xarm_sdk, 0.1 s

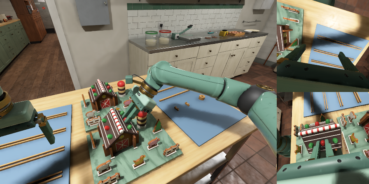R 508 -150 120, 1 64 -76, 100 0 1, 16. L 471 141 180, 0 1 -100, 0 100 1, 110. Base. Head -26 34. Camera 177 -39 478, 74 -36 -56, -44 -90 0
right.set_servo_cartesian([507.5, -150.2, 120.2, 179.3, -40.1, 90.5])
right.set_gripper_position(121)
left.set_servo_cartesian([470.6, 141.3, 179.6, 179.7, 0.0, 179.9])
left.set_gripper_position(850)
base.move(0.0, 0.0, 0.0)
head.move(-25.9, 34.3)

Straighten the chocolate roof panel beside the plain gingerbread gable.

right.set_servo_cartesian([506.7, -150.1, 120.2, 179.3, -40.1, 90.5])
right.set_gripper_position(98)
left.set_servo_cartesian([470.6, 141.3, 179.6, 179.6, 0.0, 179.9])
base.move(0.1, -0.2, 0.0)
head.move(-25.7, 34.4)
